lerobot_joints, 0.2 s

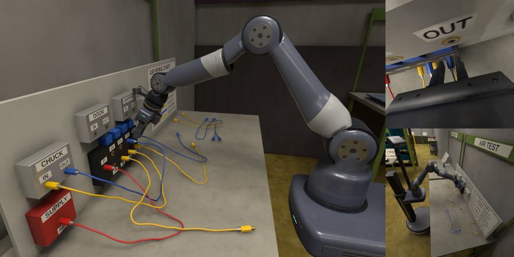R joints 9 48 62 7 40 -14, 720 -88 126, 49 0 -87, 1 -100 0, 26. Torso joints 505. Base. Camera 344 639 458, 21 -91 -37, -97 -22 0
{"j1.pos": 9.2, "j2.pos": 48.1, "j3.pos": 62.3, "j4.pos": 7.2, "j5.pos": 40.4, "j6.pos": -14.0, "grip.pos": 23, "t1.pos": 505.0, "forward.pos": 0.0, "left.pos": 0.0, "turn_left.pos": 0.0}

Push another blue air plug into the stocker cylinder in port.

{"j1.pos": 9.3, "j2.pos": 47.2, "j3.pos": 62.8, "j4.pos": 6.5, "j5.pos": 40.8, "j6.pos": -12.8, "grip.pos": 27, "t1.pos": 505.1, "forward.pos": 0.1, "left.pos": 0.0, "turn_left.pos": 0.0}
